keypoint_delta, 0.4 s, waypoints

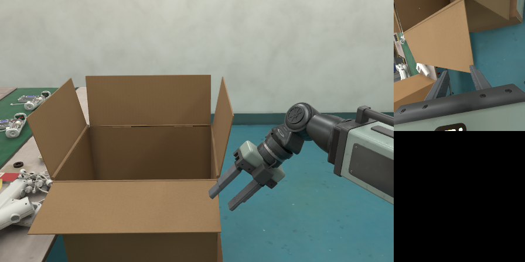R 59 494 707, -65 76 2, 76 64 11, 51. Camera 1446, 0 41 91, 100 1 0

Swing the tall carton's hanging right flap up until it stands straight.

R499572500497495499495497499
